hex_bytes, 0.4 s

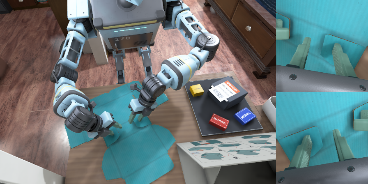R -146 675 301, 43 88 19, 78 -47 41, 40. L -57 676 347, -41 89 -21, 79 46 41, 41. Base. Camera 708, -5 80 60, 100 7 0

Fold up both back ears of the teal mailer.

83084F8257FB6E9A23A1F7498397DC80A939A1BA1B8017FE7FD
